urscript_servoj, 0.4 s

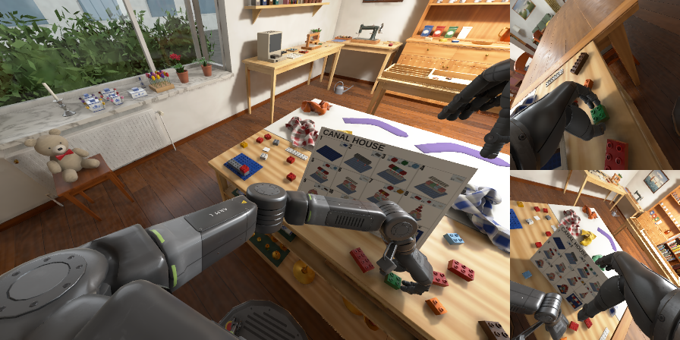R joints 118 46 -75 103 -93 93 -133, 470 -184 434, 0 0 -100, 99 17 0, 96, tips 15 -12 123, 21 106 124, 4 106 125, -13 107 122, -28 104 102. L joints 67 -16 -85 57 85 -56 -39, 370 -267 24, 0 0 -100, 25 97 0, 37, tips 15 -20 124, 24 -71 126, 6 -72 125, -10 -40 66, -22 -39 59. Torso joints 281. Base. Head 25 42. Camera 93 32 594, 64 31 -70, 42 -91 -2
servoj([2.0516, 0.8084, -1.3047, 1.7910, -1.6255, 1.6314, -2.3202]) # right
rq_move(0) # right
set_thumb([0.015, -0.012, 0.123]) # right
set_index([0.021, 0.106, 0.124]) # right
set_middle([0.004, 0.106, 0.125]) # right
set_ring([-0.013, 0.107, 0.122]) # right
set_little([-0.028, 0.104, 0.102]) # right
servoj([1.1759, -0.2748, -1.4876, 1.0026, 1.4905, -0.9761, -0.6765]) # left
rq_move(157) # left
set_thumb([0.015, -0.020, 0.124]) # left
set_index([0.024, -0.071, 0.126]) # left
set_middle([0.006, -0.072, 0.125]) # left
set_ring([-0.010, -0.040, 0.066]) # left
set_little([-0.022, -0.039, 0.059]) # left
set_torso([0.281])
set_base([0.000, 0.000, 0.0000])
set_head([0.4309, 0.7327])

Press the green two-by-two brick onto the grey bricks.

servoj([1.1690, -0.2774, -1.4894, 0.9954, 1.4875, -0.9708, -0.6833]) # left
rq_move(192) # left
set_thumb([0.015, -0.024, 0.125]) # left
set_index([0.024, -0.063, 0.126]) # left
set_middle([0.006, -0.064, 0.126]) # left
set_ring([-0.010, -0.041, 0.065]) # left
set_little([-0.021, -0.039, 0.059]) # left
set_base([0.000, 0.000, 0.0003])
